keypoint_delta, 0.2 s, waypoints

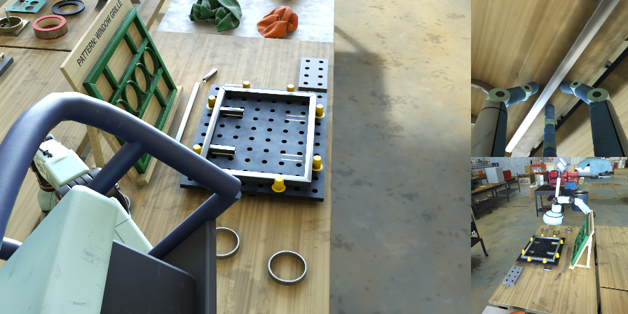R -460 1082 950, 0 100 0, -99 0 15, 42, tips 0 -29 147, 25 14 146, -25 15 147. Base. Camera 1098, 0 67 75, 100 1 0

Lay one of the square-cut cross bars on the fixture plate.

R500500500483499502518499497t500512500i490494500m510494500 B500500500
